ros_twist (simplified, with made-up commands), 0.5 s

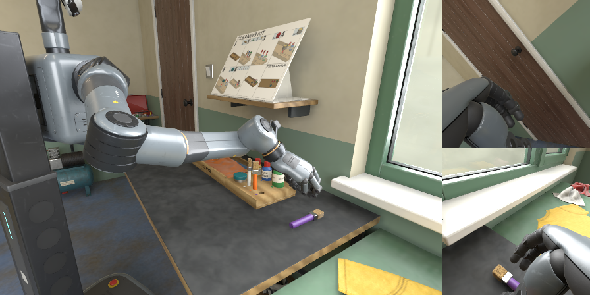R 345 -676 105, 47 0 -88, -11 -99 -6, 43, tips 17 17 123, 26 76 124, 6 77 125, -13 41 67. L 432 262 94, 47 18 -86, -81 -30 -50, 25, tips 17 -26 123, 25 -67 124, 6 -67 124, -14 -67 121. Camera -308 -841 417, 79 54 -29, 56 -83 -1

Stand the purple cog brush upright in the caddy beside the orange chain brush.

right_twist: {linear: {x: 0.026, y: -0.049, z: -0.057}, angular: {x: 0.12, y: 0.54, z: -0.30}}
right_gripper: {position: 0.044}
right_thumb: {thumb_x: 0.000, thumb_y: 0.000, thumb_z: 0.000}
right_index: {index_x: 0.000, index_y: 0.000, index_z: 0.000}
right_middle: {middle_x: 0.000, middle_y: 0.000, middle_z: 0.000}
right_ring: {ring_x: 0.000, ring_y: 0.000, ring_z: 0.000}
left_twist: {linear: {x: 0.000, y: 0.000, z: 0.000}, angular: {x: 0.00, y: 0.00, z: 0.00}}
left_gripper: {position: 0.025}
left_thumb: {thumb_x: 0.000, thumb_y: 0.000, thumb_z: 0.000}
left_index: {index_x: 0.000, index_y: 0.000, index_z: 0.000}
left_middle: {middle_x: 0.000, middle_y: 0.000, middle_z: 0.000}
left_ring: {ring_x: 0.000, ring_y: 0.000, ring_z: 0.000}
